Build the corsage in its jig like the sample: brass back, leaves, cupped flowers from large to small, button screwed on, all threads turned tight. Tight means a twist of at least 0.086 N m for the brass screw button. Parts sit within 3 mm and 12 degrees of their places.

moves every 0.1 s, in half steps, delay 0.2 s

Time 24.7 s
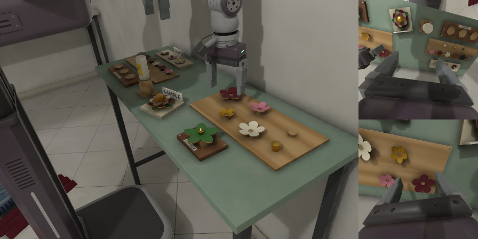C533 R524589428500600499421500561082e507463420 L478541463500600500448500585094e442424466

R507512519502494499500
R501502506
hold
hold
hold
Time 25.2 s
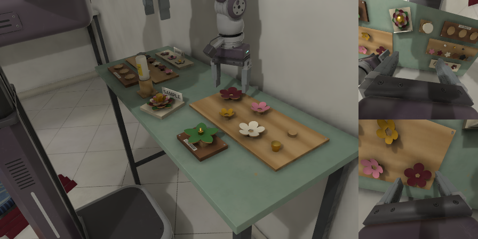C533 R527593436500600500417500556082e507469425 L478541463500600500448500585094e442424466

hold
R500500500
hold
R499498498
hold
hold
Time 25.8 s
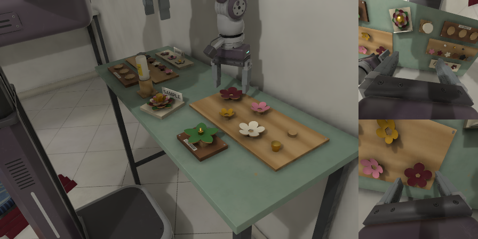C533 R528593436500600500417500556082e507470425 L478541463500600500448500585094e442424466

hold
R497506504
R495514504
R496516502
R496514502
R498510501
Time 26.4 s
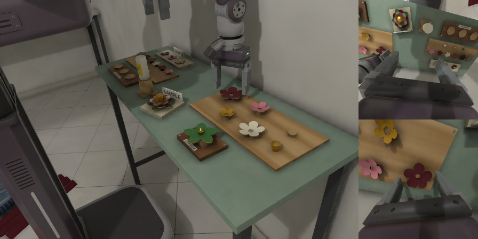C533 R528595436500600500417500556082e507471425 L478541463500600500448500585094e442424466

R498504501
R497502499
hold
hold
R498498501500500500488
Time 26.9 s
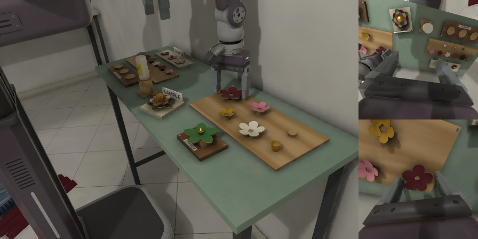C533 R527598436500600500417500556082e507474425 L478541463500600500448500585094e442424466

hold
hold
hold
R498496501500500500495
hold
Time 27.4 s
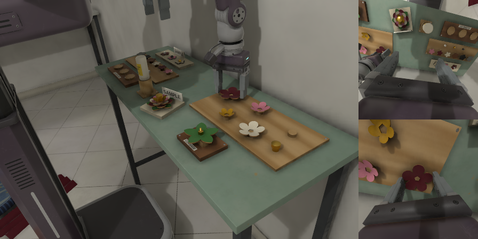C533 R527598436500600500417500556071e507474425 L478541463500600500448500585094e442424466

R497498499
hold
hold
R498498501
hold
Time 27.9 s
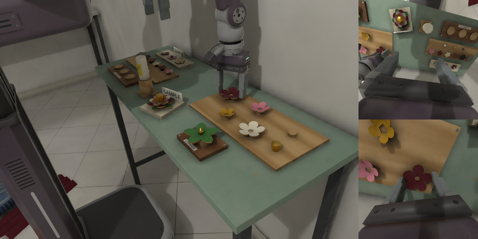C533 R527598436500600500417500556066e507474425 L478541463500600500448500585094e442424466

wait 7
R497474499500502500500
R495452494500506500500
R481450469500512500500
R465458441500516500500
R458476422500520500500
R453492412498520501500
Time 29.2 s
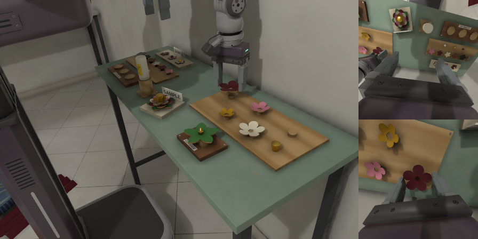C533 R526590433500600500420500560066e507466423 L478541463500600500448500585094e442424466

R450500409498520501500
R451500411500520500500e518496436 Le498500501
R451500411500522500500
R451500411498520501500
R453500416498518501500
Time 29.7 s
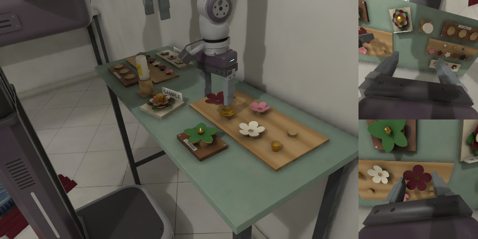C533 R514588409500600500432500574066e510460408 L478541463501600500448500585094e442424466

R458502427500516500500
R469506444500514500500
R478508464497510499500
R490506483
R496502495498502501500
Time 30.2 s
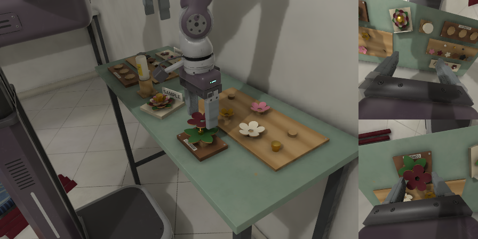C533 R504589388500600501446499584066e511461387 L478541463500600500448500585094e441424466

hold
hold
R498508501
R498518501
R498518501500502500500
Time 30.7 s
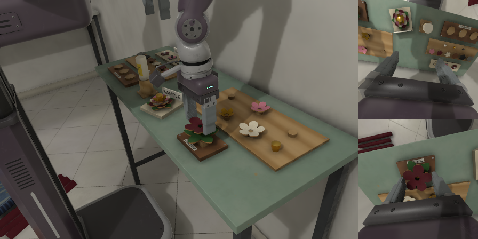C533 R503590386500600500448500585066e512463385 L478541463500600500448500585094e442424466

R498516501
R498512501
R497506499
R497504499
hold
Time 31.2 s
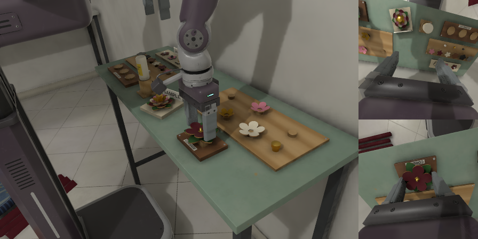C533 R503594386499600500448500586066e513467385 L478541463500600500448500585094e442424466

hold
hold
R498498501499500498511
hold
hold
hold
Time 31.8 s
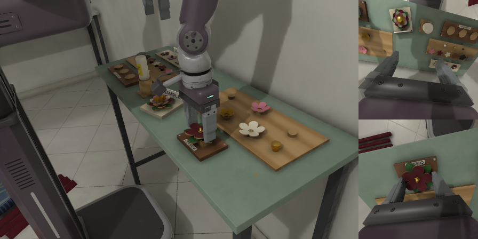C533 R503595386500600500448500586075e513468385 L478541463500600500448500585094e442424466

hold
hold
R500478500500502500500
R507460501500506500500
R532464502500514500500
R562476504500524500495
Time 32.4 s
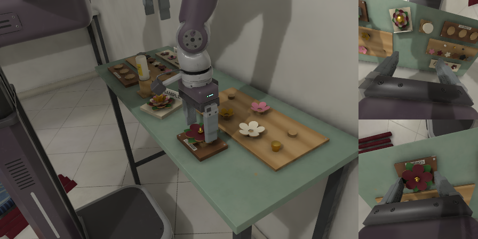C533 R503593386500600500449500586077e512466385 L478541463500600500448500585094e441424466

R582488505500528500500
R589498506500530500500
R582506505500528500500
R569512505500524500500
R550518503499518498500
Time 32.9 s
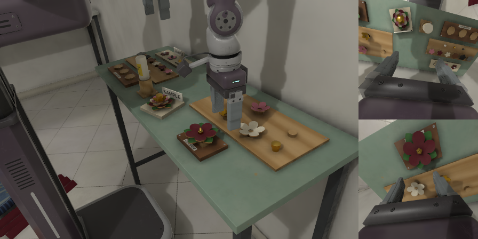C533 R521588387500600500469500595072e512461387 L478541463500600500448500585094e442424466

R531520501499514498500
R514512502
hold
hold
hold
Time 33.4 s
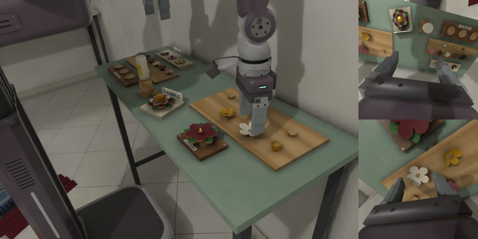C533 R533593388499600500484500599072e515468388 L478541463500600500448500585094e441424466

hold
R501506497
R502516495
R500516496
R497512499
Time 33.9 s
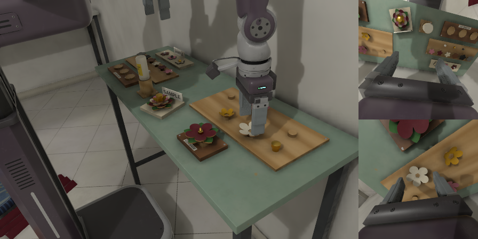C533 R534593388500600500484500599072e515468388 L478541463500600500448500585094e441424466

R497508499
R497506499
hold
hold
R498498501500500500488
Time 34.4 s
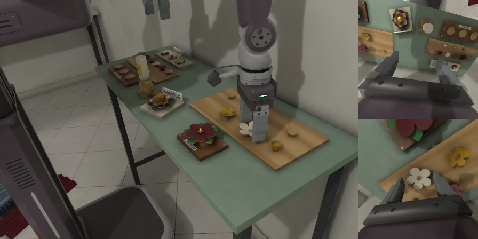C533 R534597387500600500484500599072e515472387 L478541463500600500448500585094e441424466

hold
hold
hold
R498498501500500500496
hold
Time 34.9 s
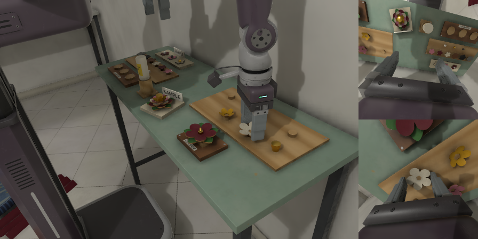C533 R534597387499600500484500599060e515472387 L478541463500600500448500585094e441424466

hold
hold
hold
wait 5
R496476502501496497500
R491454500501492497500
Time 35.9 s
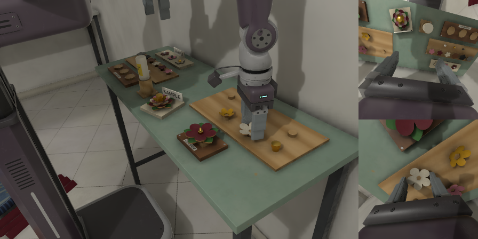C533 R534597387499600500484500599057e515472387 L478541463500600500448500585094e441424466

R466448499500484500500
R439456498501476502500
R420474494500472500500
R406492494500470500500
R408500498501472502500e499498489 Le498500501
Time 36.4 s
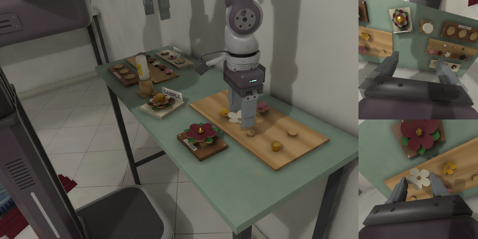C533 R525587387500600500470500595057e513462387 L477541463500600500448500585094e441424466

R421502498501476502500
R439506498500482500500
R459510498500488500500
R478506500
R491500500498498501500
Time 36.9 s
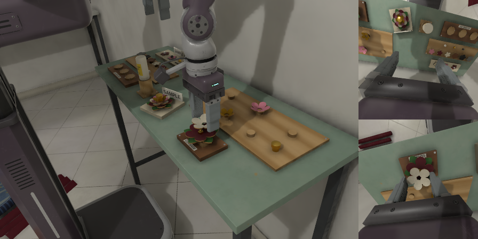C533 R505588385500600501449500586057e512461384 L478541463500600500448500585094e441425466

hold
hold
R499508503
R499516503
R498516501
